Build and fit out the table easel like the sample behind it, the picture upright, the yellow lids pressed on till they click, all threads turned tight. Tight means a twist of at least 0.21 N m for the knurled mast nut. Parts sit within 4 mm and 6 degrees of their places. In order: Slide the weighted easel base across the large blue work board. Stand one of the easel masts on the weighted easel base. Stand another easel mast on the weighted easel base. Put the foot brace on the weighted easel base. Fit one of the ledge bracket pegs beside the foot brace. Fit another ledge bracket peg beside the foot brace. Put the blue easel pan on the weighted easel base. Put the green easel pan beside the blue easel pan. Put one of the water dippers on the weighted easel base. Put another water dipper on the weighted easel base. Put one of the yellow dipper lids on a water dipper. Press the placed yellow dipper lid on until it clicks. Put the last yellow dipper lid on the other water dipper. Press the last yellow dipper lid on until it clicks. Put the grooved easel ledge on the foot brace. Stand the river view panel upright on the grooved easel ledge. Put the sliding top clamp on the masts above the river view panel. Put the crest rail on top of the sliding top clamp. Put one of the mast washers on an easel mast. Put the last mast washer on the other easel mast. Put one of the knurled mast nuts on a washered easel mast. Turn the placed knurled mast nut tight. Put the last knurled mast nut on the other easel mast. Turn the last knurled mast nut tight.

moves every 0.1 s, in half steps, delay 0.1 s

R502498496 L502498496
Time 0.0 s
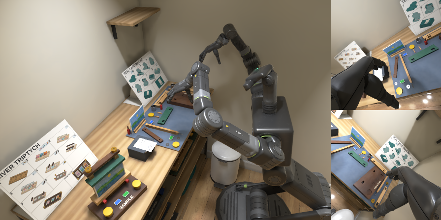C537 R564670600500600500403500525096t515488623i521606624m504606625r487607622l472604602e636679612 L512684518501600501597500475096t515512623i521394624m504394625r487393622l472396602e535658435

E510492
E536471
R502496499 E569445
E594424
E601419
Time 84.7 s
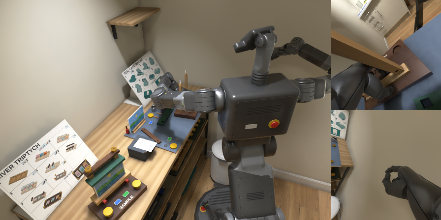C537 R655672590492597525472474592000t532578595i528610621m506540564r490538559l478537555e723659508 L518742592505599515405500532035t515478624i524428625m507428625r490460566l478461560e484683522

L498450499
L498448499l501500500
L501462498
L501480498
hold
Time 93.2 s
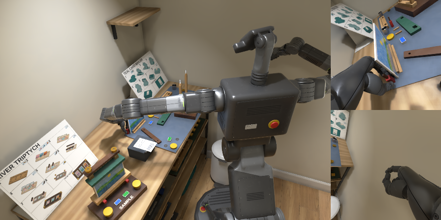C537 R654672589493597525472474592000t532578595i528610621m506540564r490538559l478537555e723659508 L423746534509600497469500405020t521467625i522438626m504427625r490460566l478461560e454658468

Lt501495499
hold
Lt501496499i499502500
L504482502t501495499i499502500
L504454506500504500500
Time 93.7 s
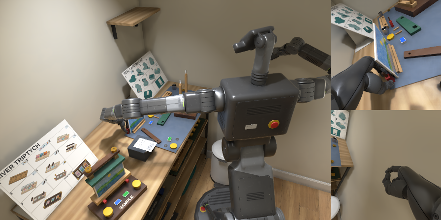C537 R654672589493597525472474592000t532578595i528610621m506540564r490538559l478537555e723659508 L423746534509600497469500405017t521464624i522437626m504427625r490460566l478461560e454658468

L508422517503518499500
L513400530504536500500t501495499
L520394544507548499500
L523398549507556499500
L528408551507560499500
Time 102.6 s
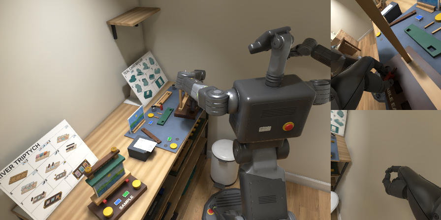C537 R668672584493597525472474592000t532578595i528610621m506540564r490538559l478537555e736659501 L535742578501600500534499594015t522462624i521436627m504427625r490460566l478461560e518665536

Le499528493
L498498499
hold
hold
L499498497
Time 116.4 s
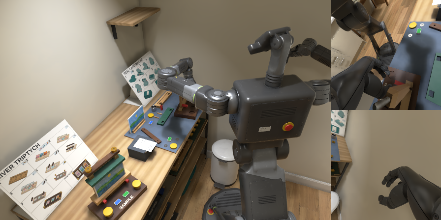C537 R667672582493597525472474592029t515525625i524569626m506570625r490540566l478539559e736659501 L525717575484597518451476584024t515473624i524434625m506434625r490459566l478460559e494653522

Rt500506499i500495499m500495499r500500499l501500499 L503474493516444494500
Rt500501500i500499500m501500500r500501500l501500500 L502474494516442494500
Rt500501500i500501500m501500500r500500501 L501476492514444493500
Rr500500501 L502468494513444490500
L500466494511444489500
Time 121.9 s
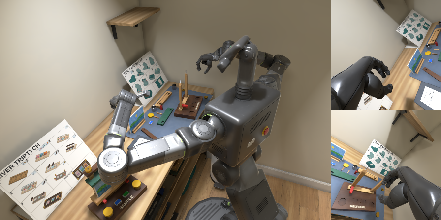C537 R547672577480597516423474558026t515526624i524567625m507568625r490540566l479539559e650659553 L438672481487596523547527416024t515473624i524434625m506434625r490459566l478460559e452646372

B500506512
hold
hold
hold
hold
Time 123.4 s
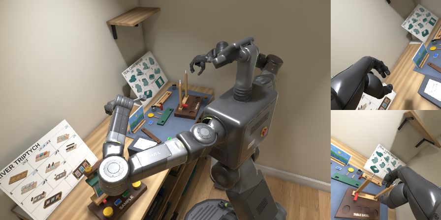C537 R539672574479597515420474554026t515526624i524567625m507568625r490540566l479539559e643659555 L434672473486596522551526418024t515473624i524434625m506434625r490459566l478460559e453646365

hold
hold
hold
hold
hold
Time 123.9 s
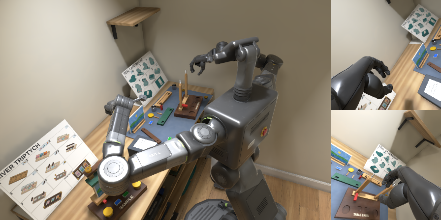C537 R539672574479597515420474554026t515526624i524567625m507568625r490540566l479539559e643659555 L434672473486596522551526418024t515473624i524434625m506434625r490459566l478460559e453646365

hold
R491500501493510502500
R479504505487520506500
R454512509481534510500
R435520515481542512500
R417526518478548514500
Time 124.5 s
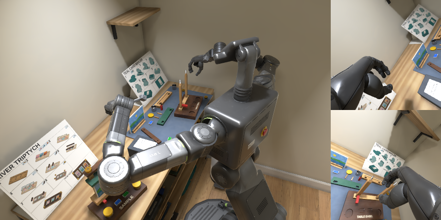C537 R535673575477597510429476566026t515526624i524567625m507568625r490540566l479539559e637661557 L435672473486596522551527418024t515473624i524434625m506434625r490459566l478460559e453646365

R410528521480552514500
R406530520480552514500
R404530519482552515500
R406534520483552513500
R405540522483554513500e382522491
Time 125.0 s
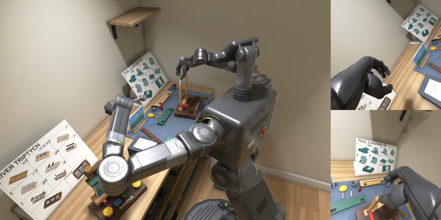C537 R512681580468595505466484593026t515526624i524567625m507568625r490540566l479539559e609669563 L434672473486596522551526418024t515473624i524434625m506434625r490459566l478460559e453646365

R407552523483552513500e386522481
R409566525482552515500e391526472
R421586525486546514500e406534467
R438602525490540511500e428540464
R460614524495528509500e456546468
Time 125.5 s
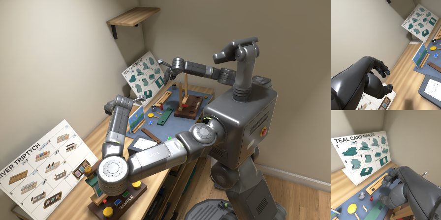C537 R488695586460591506511498599026t515526624i524567625m507568625r490540566l479539559e581676558 L434672473486596522551526418024t515473624i524434625m506434625r490459566l478460559e453646365

R479618522500516506500e480548474
R493612519502510505500
R497596514
R499576508501504503500
R501558504
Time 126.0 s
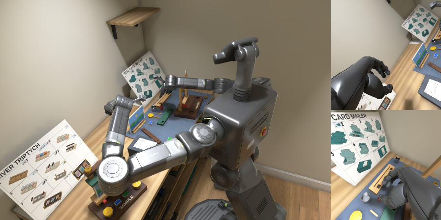C537 R481723591457589511526500597026t515526624i524567625m507568625r490540566l479539559e574687551 L434672473486596522551526418024t515473624i524434625m506434625r490459566l478460559e453646365

R502532501
R504510501
hold
hold
hold
hold
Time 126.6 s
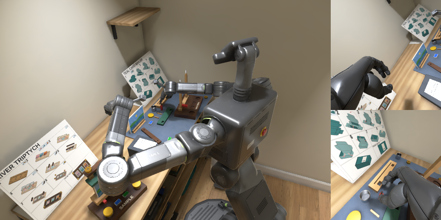C537 R481731592456589512527500596026t515526624i524567625m507568625r490540566l479539559e574690549 L434672473486596522551526418024t515473624i524434625m506434625r490459566l478460559e453646365

R504498501
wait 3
R504520501500496500500
R505544504500494500500
R505560504500494500500e505516491
R502552501502494501500e501512492
R502544501
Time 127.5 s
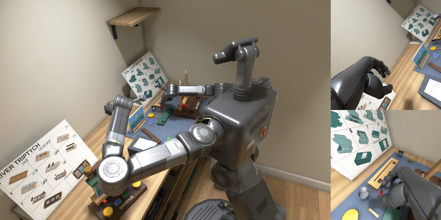C537 R482738592456589511524500597026t515526624i524567625m507568625r490540566l479539559e575693548 L434672473486596522551526418024t515473624i524434625m506434625r490459566l478460559e453646365

R503534499
R503522499
R503514499
hold
hold
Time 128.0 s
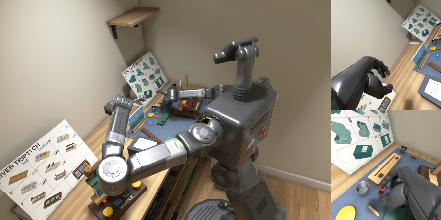C537 R481746592456589511522499598026t515526624i524567625m507568625r490540566l479539559e574695546 L434672473486596522551526418024t515473624i524434625m506434625r490459566l478460559e453646365

hold
Rt503503501i499498500m499502500
Rt503501501
Rt503502501m499502500
Rt503504500i499498500m499502500
Rm499502500
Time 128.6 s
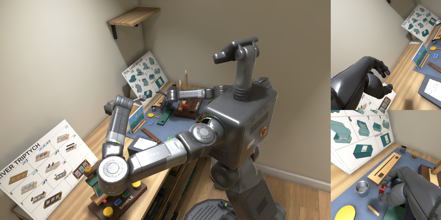C537 R481747592456589511522499598025t518528625i523565625m506570625r490540566l479539559e574695546 L434672473486596522551526418024t515473624i524434625m506434625r490459566l478460559e453646365

Rt502505499m499503500
Rt502505499i500498500m499502500
hold
Rt501504500
Rt500504500i500498500
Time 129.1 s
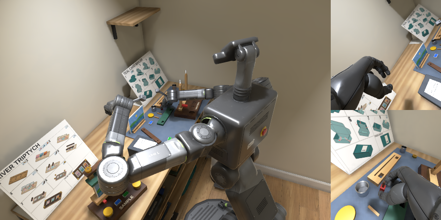C537 R481747592456589511522499598018t521534624i522563626m504573625r490540566l479539559e574695546 L434672473486596522551526418024t515473624i524434625m506434625r490459566l478460559e453646365

Rt501504500i499498500
Rt501506499
hold
R502482501t501504499
R504454501t501501499i500498500
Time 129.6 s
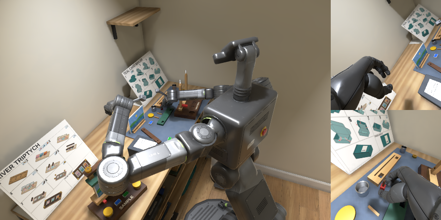C537 R481747592456589511522499598015t522538625i521564626m504573625r490540566l479539559e574695546 L434672473486596522551526418024t515473624i524434625m506434625r490459566l478460559e453646365

R503418503497500501500t500499500
R505390504t500498500e509458529
R506370506e506448532
R508362507t499502500e502444530
R510360508498500499500t501505499e500442525
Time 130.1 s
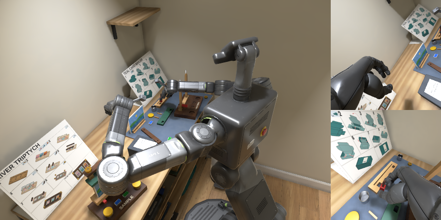C537 R482726593456589510522500597017t522535625i521563626m504573625r490540566l479539559e576688551 L434672473486596522551526418024t515473624i524434625m506434625r490459566l478460559e453646365

R513360507496500501500t501506499e496440522
R531370509497502497500t501504499e505442523
R555384511496502492500e521448524
R587418511496502486500t501500500e544460526
R614460513498504480500e570480524
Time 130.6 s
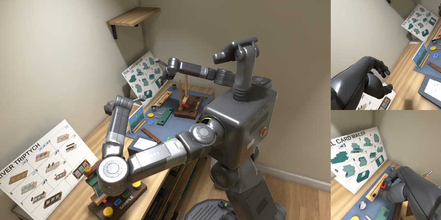C537 R488694595458590508523502597016t522538625i521564627m504573625r490540566l479539559e578674557 L434673473486596522551526418024t515473624i524434625m506434625r490459566l478460559e453646365

R628508511500504477500e584500521
R628540509498504476500e593514513
R624560508498504476500t498499500e593518507
R618568508500504477500t498498500
R616574507500506477500t499497500
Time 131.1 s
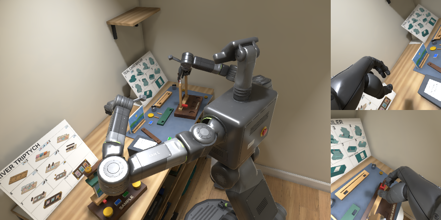C537 R518695597475596508526499596017t523536625i521563627m504573625r490540566l479539559e599673562 L434672473486596522551526418024t515473624i524434625m506434625r490459566l478460559e453646365

R614576506497506478500
R606578507495506477500t501502499
R598588511495506477500t500504499
R565592514491506482500
R517592519489506490500t500505499e489522494
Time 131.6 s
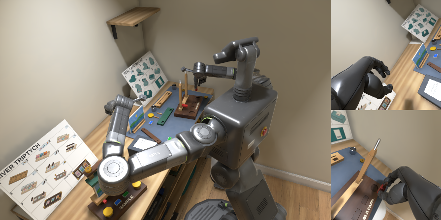C537 R546715599495600507530495595018t522535625i521562626m504573625r490540566l479539559e618677559 L434672473486596522551526418024t515473624i524434625m506434625r490459566l478460559e453646365

R484584516489506494500t501506499e465526496
R480570508t501506499e470524496
R491548501t501506499
R500520500t501504499
Rt501501500
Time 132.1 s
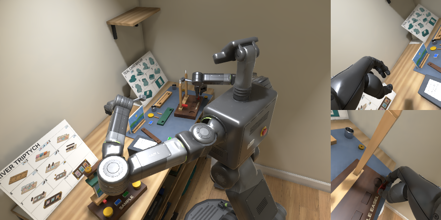C537 R546735602501600500534500594015t522539625i521564627m504573625r490540566l479539559e615683558 L434672474486596522551526418024t515473624i524434625m506434625r490459566l478460559e453646365

R503498499
hold
hold
Rt498497500
R501498498
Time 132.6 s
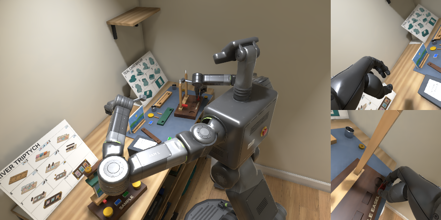C537 R547736602500600501534499594016t523538625i521564627m504573625r490540566l479539559e615683558 L434672473486596522551526418024t515473624i524434625m506434625r490459566l478460559e453646365

R499498497t499497500
hold
Rt501502499
Rt500504499
hold
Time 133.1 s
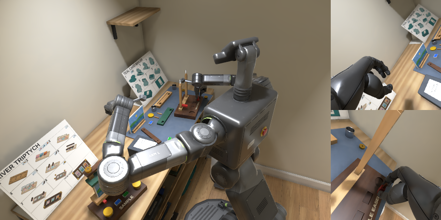C537 R546736602500600501534499594018t522534625i521562626m504573625r490540566l479539559e614683558 L434672473486596522551526418024t515473624i524434625m506434625r490459566l478460559e453646365

Rt501505499
R502506501t501506499
R501514503t501506499
R499516502t501506499
R499510502t501504499
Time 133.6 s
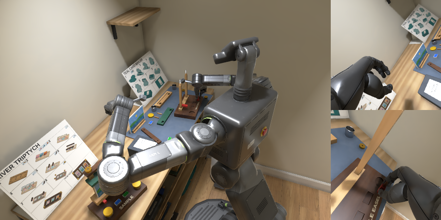C537 R546737602500600501534499594015t522538625i521564627m504573625r490540566l479539559e614684558 L434672473486596522551526418024t515473624i524434625m506434625r490459566l478460559e453646365

R497506501t500501500
R495504502
R490504503
R488504504
R488508504
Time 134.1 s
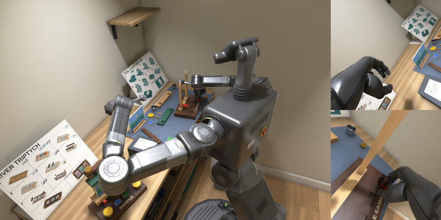C537 R545739603500600501534499594016t523538625i521564627m504573625r490540566l479539559e613685557 L434672473486596522551526418024t515473624i524434625m506434625r490459566l478460559e453646365

R490508503t499497500
R490510503
R491510501t500497500
R496508501
R500502500t500502499
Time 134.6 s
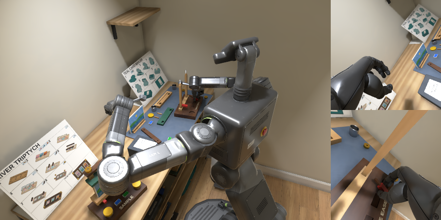C537 R542742604500600501534499594018t522534625i521562626m504573625r490540566l479539559e609686557 L434672473486596522551526418024t515473624i524434625m506434625r490459566l478460559e453646365

Rt499503499
Rt499504499
Rt500505499
Rt501502500
Rt500499500i500499500
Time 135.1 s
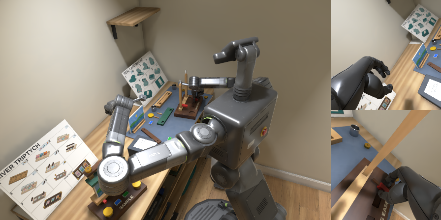C537 R542742604500600501534499594016t521536624i521563627m504573625r490540566l479539559e609687557 L434672473486596522551526418024t515473624i524434625m506434625r490459566l478460559e453646365

Rt500497500i500500499m500501500
Rt500497500i500501500m500502500
Rt500497500i500503500m500503500
Rt499495500i500505500
Rt496494500i501504499m501501500
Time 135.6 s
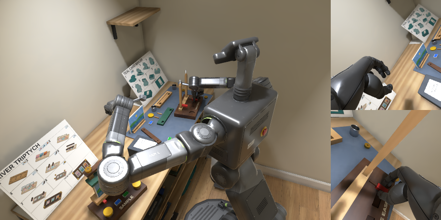C537 R542742604500600501534499594021t522533625i521564626m504575625r490540566l479539559e609687557 L434672473486596522551526418024t515473624i524434625m506434625r490459566l478460559e453646365

Rt495495500i502502499m502498500
Ri502500500m502497500
Rt497499500i501499500m501496500
R502498501502500507500m500496500
R504498501506500519500m500496500
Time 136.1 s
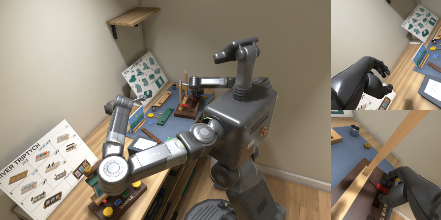C537 R542742604500600501534499594028t516527625i523567626m506573625r490540566l479539559e609687557 L434672473486596522551526418024t515473624i524434625m506434625r490459566l478460559e453646365

R506498502507500522500m500495500
R504498499504500514500
Rm500498500
hold
R500498500
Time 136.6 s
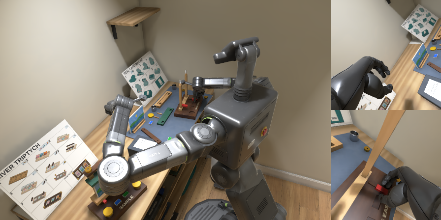C537 R542742604489599504534500594025t515527625i523567626m506567625r490540566l479539559e614687556 L434672473486596522551526418024t515473624i524434625m506434625r490459566l478460559e453646365

hold
R497498501500502500500
R495498502500504500500
R495498502
hold
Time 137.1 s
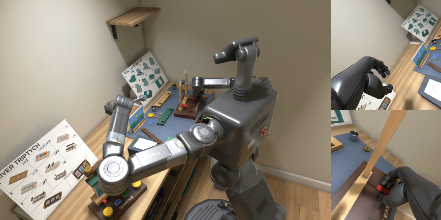C537 R541742605489599504535500594025t515527625i523567626m506567625r490540566l479539559e613687556 L434672473486596522551526418024t515473624i524434625m506434625r490459566l478460559e453646365

hold
hold
Rt500506500i500495500m500495500
hold
Rt500506500i500494500m500495500
Rt500506500i500494500m500495500
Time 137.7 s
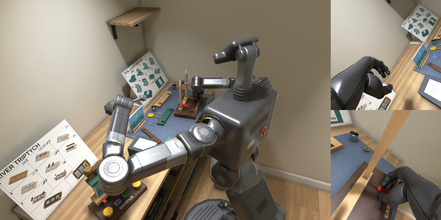C537 R541742605489599504536500593015t516532625i523563626m506562625r490540566l479539559e613687556 L434672473486596522551526418024t515473624i524434625m506434625r490459566l478460559e453646365

Rt499505500i500494500m500495500
Rt500502499i500498499m500499499
Rt500509497i499496498m500497498r500500499l500500499
Rt502517494i499493497m500494497r500500497l500500497
Rt502522492i498490497m500491496
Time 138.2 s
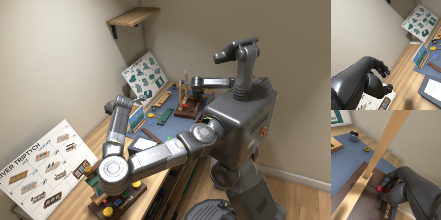C537 R541742605489599504536500593010t515534625i524559625m506560625r490540566l479539559e613687556 L434672473486596522551526418024t515473624i524434625m506434625r490459566l478460559e453646365

Rr500500497l501500497
Ri498489496m499490495r500500497l501501498
Rm499490496r500500497l501501498
Rr500500497l500500498
hold
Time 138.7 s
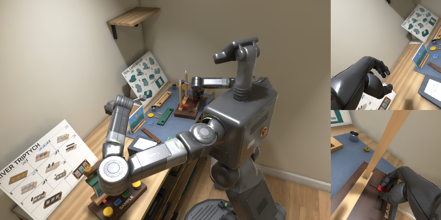C537 R541742605489599504536500593009t515536624i524559625m506560625r490540561l479540555e613687556 L434672473486596522551526418024t515473624i524434625m506434625r490459566l478460559e453646365

Rt503520492r500500497l500500498
R502496501502500501500
R501484503503498503500
R502472505502494507500r499501499l500501499
R506470508504488512500
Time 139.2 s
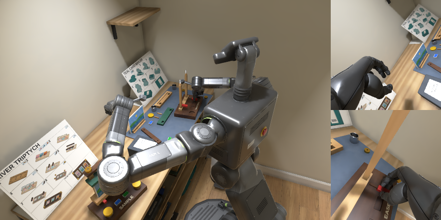C537 R540740605488599505535499594009t515535624i524559625m507560625r491540558l479540552e613687556 L434672473486596522551526418024t515473624i524434625m506434625r490459566l478460559e453646365

R507476511505484517500
R508488513506482519500r500501499l500501499
R506494513505480521500e550482496
R506498513505480521500e546484495
R505498510504484518500r500502499
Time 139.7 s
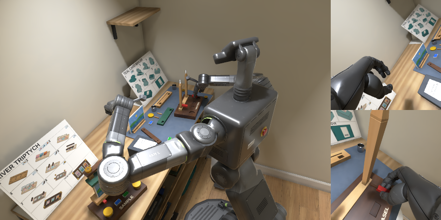C537 R541737609472596506520499598009t515535624i524559625m507559625r490541557l478542551e623684556 L434672473486596522551526418024t515473624i524434625m506434625r490459566l478460559e453646365

R506500508505488515500
R502500507505490510500
R503500503502494505500
hold
hold
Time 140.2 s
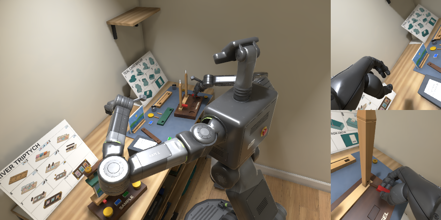C537 R541737611463593506512498599009t515535624i524559625m507559625r490543556l478542551e630682555 L434672473486596522551526418024t515473624i524434625m506434625r490459566l478460559e453646365

hold
R497498501501498503500
R493498502503498503500
R490498503
R488500504
R492500506
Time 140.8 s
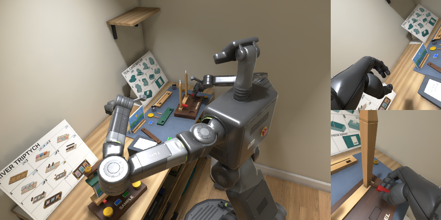C537 R540737611462592507511497599009t515535624i524559625m507559625r490543556l478542551e630683555 L434672473486596522551526418024t515473624i524434625m506434625r490459566l478460559e453646365

R494502504
R499502504501502498500
R501502504499504496500
R498496499495514485500
R493488491492526476500
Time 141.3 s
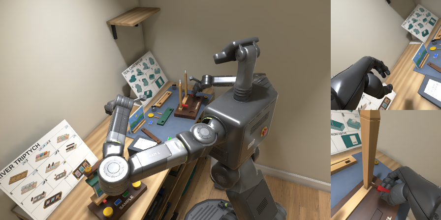C537 R539738612464593508513497599009t515535624i524558625m507560625r490543556l478542551e627684555 L434672473486596522551526418024t515473624i524434625m506434625r490459566l478460559e453646365

R488482485489532471500
R488482487489530471500
R489486490493522478500
R492490493496514486500
R498494495
